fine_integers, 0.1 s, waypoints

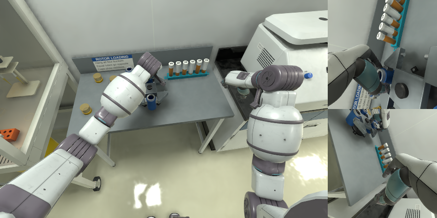R 590 -362 966, 27 -33 -90, 77 63 0, 40, tips 22 17 153, 22 99 154, 9 54 93. L 808 43 872, 26 42 -87, -85 53 0, 31, tips 22 -22 154, 22 -92 155, 9 -55 79. Base. Camera 143 -5 1499, 56 -4 -83, -6 -100 0
59045,-36160,96576,11672,24682,-2582,3994,2186,1659,15329,2161,9939,15447,880,5447,9303,80849,4272,87176,-12991,23309,3480,3116,2170,-2189,15353,2241,-9207,15498,898,-5484,7879,0,0,0

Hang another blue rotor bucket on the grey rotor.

59049,-36161,96624,11670,24677,-2580,4005,2174,1608,15253,2160,9956,15448,883,5444,9255,80853,4270,87729,-12993,23303,3474,3710,2171,-1745,15352,2192,-9702,15498,898,-5434,8279,46,26,-6
